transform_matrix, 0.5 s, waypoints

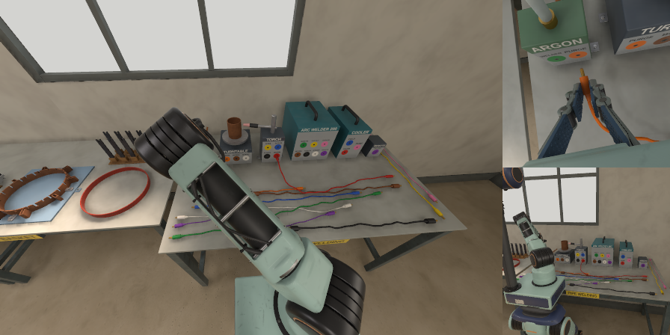R 632 326 869, 41 4 -91, 10 -100 0, 14. Base. Head -4 46. Camera 0 130 1481, 69 -5 -72, -7 -100 0
matrix: 0.908 0.098 0.408 0.632 0.091 -0.995 0.036 0.326 0.409 0.004 -0.912 0.869; gripper: 0.014
base: 0.000 0.000 0.000
head: -0.071 0.802

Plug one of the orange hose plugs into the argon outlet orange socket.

matrix: 0.908 -0.002 0.418 0.653 -0.001 -1.000 -0.004 0.341 0.418 0.003 -0.908 0.849; gripper: 0.000
head: -0.068 0.801
